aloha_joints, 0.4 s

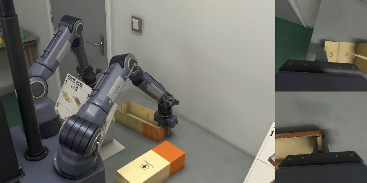R joints -31 79 -41 71 34 36 160, 605 -74 20, 16 3 -99, 21 -98 0, 6. L joints 5 51 -34 100 73 20 101, 505 382 48, 36 -4 -93, 22 -97 13, 0. Torso joints 593. Base. Camera -291 -912 947, 56 67 -49, 77 -64 1
[0.090, 0.885, -0.599, 1.747, 1.269, 0.343, 1.761, 0.00, -0.533, 1.384, -0.708, 1.232, 0.601, 0.626, 2.791, 0.06, 0.593, 0.000, 0.000, 0.000]

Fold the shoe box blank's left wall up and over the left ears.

[0.135, 0.841, -0.562, 1.740, 1.283, 0.595, 1.807, 0.13, -0.529, 1.390, -0.699, 1.236, 0.606, 0.611, 2.785, 0.05, 0.592, 0.000, 0.000, 0.000]
